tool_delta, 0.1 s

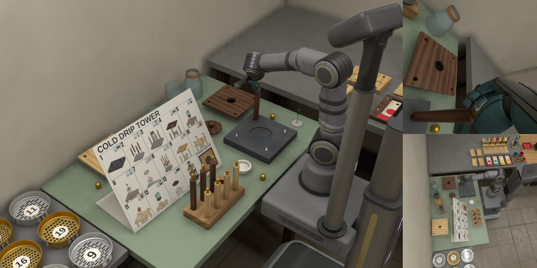R 200 1067 1564, 33 94 6, -16 0 99, 26, tips 12 20 104, 20 58 105, 5 58 105. Base. Camera 1237, 0 63 77, 100 1 0

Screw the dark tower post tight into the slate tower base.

R501499501496482489501t500500500i500500500m500500500
